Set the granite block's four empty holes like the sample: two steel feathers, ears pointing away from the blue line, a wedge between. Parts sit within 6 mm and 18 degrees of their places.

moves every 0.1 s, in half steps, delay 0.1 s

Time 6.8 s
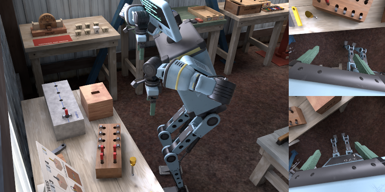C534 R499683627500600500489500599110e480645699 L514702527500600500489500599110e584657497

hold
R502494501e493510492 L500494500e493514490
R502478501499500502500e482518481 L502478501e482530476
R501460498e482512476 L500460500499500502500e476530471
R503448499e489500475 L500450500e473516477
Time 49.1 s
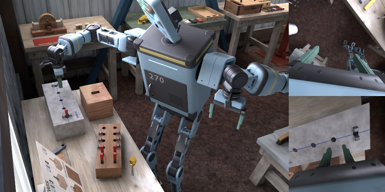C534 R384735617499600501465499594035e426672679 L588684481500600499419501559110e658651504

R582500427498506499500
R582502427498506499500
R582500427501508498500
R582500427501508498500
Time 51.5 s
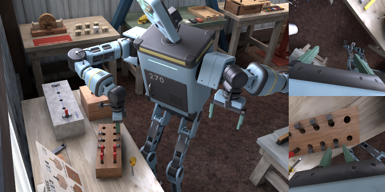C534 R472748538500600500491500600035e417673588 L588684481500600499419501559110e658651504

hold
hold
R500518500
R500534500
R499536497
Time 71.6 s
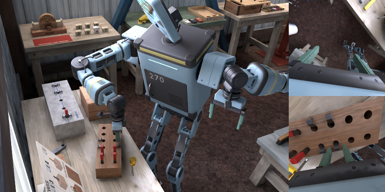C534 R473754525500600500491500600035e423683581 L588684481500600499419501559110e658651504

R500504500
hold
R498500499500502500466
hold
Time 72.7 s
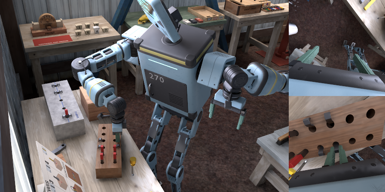C534 R473756525500600500492500600014e423683581 L588684481500600499419501559110e658651504

R500466500
R500448500
R501438503
R502430501
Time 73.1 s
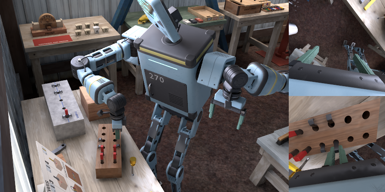C534 R473747525500600500492500600014e422678582 L588684481500600499419501559110e658651504

R499430504500498500500
R479432518500496500500e483458524
R457440538502492501500e470460549
R437454556500490500500e461472573
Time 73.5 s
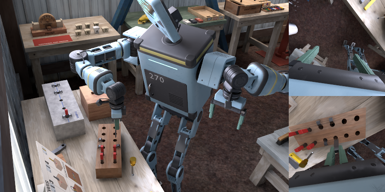C534 R470732528500600500490500599014e418669587 L588685480500600499419500559110e658651504

R423468566500492500500e458482593
R417476570500492500500e463488603
R417482572502492501500e470492606
R417490572502492501500e476498606
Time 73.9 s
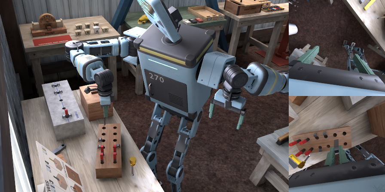C534 R455725540500600499484501599014e411667603 L588684481500600499419500559110e658651504

R415490571500490500500e485498607
R415492571502490501500e493500608
R415492571502492501500
R415496571500492500500
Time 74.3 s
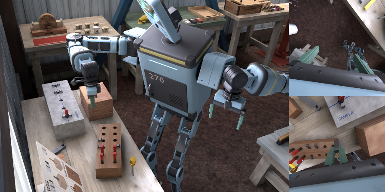C534 R437723557500600500477500597014e408667628 L588684481500600499419500559110e658651504

R416500574500492500500
R416496574500492500500
R417498572502490501500
R415500571502490501500
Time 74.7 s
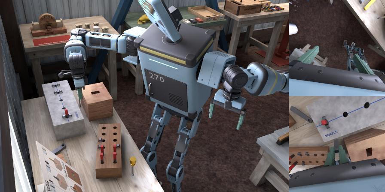C534 R416722575501600500470500595014e412668653 L588684481500600499419500559110e658650504

R415500571500492500500
R415500571499492502500
R417500570499492502500
R432502558500490500500
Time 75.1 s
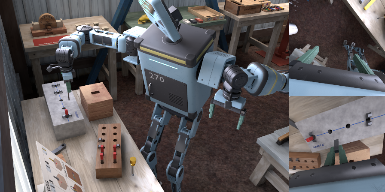C534 R397722591500600500464500593014e417669666 L588684481500600499419500559110e658650504

R451504542502490501500
R473504522
R488502509
hold
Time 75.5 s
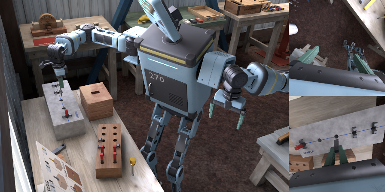C534 R388723599500600501459499591014e419669669 L588684481500600499419501559110e658650504

hold
hold
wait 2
R501516498
R499532496
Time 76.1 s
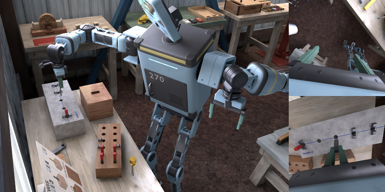C534 R387723599500600501459499591014e419669669 L588684481500600499419501559110e658650504

R499534496
R501530498
R500530500
R500534500
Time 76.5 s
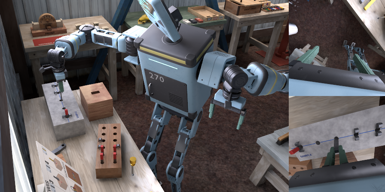C534 R387730599500600501459499591014e418670668 L588684481500600499419501559110e658650504

R502546501
R503556499
R500550500
R500536500
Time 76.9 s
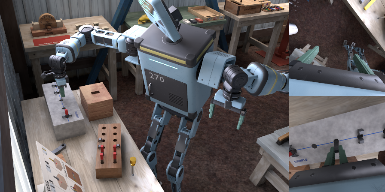C534 R388741599500600501459499591014e418671667 L588684481500600499419501559110e658650504

R502522501
R502512501498500499521
hold
R500500500500500500500
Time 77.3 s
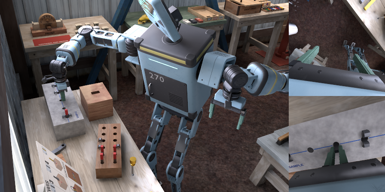C534 R388746599500600500459500591023e418672667 L588684481500600499419501559110e658650504

hold
hold
hold
R500478500
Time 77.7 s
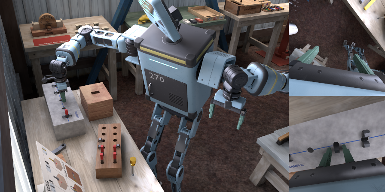C534 R388746599500600500459500591035e417672667 L588684481500600499419501559110e658650504

R504460495
R525462473500504500500
R547472447500508500500
R560484428500510500500
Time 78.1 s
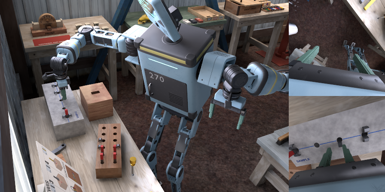C534 R393738593500600500462500592035e416671665 L588684481500600499419501559110e658650504

R565494419500510500500
R570500419502510501500
R570500417500510500500
R570500417500510500500e478504420
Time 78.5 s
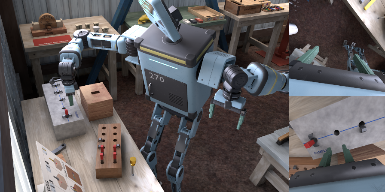C534 R408737574500600500469500595035e411674650 L588684481500600499419501559110e658650504

R570502417501510498500
R569502416500510500500
R568504418498510499500
R570506419498510499500
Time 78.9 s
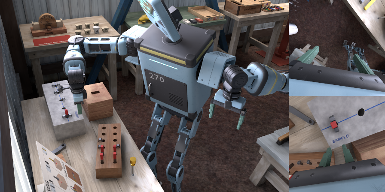C534 R423738556500600500476500597035e408675631 L588684481500600499419501559110e658650504

R570508419500510500500
R570510419500508500500e513508400
R568512418500508500500
R568518418498510499500
